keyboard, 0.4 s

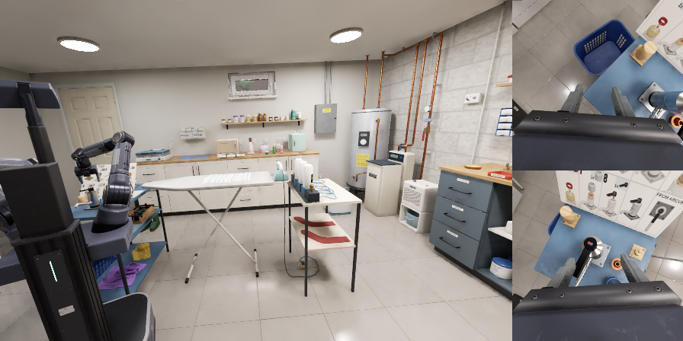R -1165 331 1322, -28 86 43, 85 1 53, 80. L -1373 369 1212, -34 87 37, 73 -1 68, 50. Base. Camera 543, -1 23 97, 100 5 0

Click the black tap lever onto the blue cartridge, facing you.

R> d27 r31 s21 i3 q15 j2
